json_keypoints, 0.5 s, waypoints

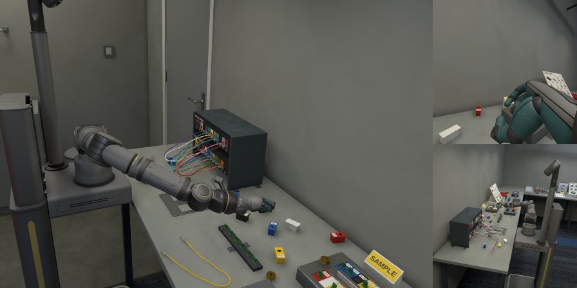R 482 -503 153, 77 15 -62, 50 -76 42, 12, tips 14 22 90, 14 57 91, 5 36 62. Base. Camera -86 -1217 706, 44 82 -36, 89 -46 5
{"arm": {"points": [390.0, -521.5, 227.6, 474.1, -491.0, 146.1, 489.8, -514.9, 159.5], "thumb": [14.0, 22.4, 90.1], "index": [14.3, 56.9, 91.3], "middle": [5.5, 36.3, 62.2]}, "base": [0.0, 0.0, 0.000]}

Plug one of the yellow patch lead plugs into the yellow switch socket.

{"arm": {"points": [361.5, -491.0, 217.6, 392.8, -421.3, 123.7, 421.9, -428.8, 133.2], "thumb": [14.0, 22.2, 90.2], "index": [13.9, 56.5, 91.0], "middle": [5.2, 36.3, 61.9]}, "base": [0.1, 0.0, 0.000]}
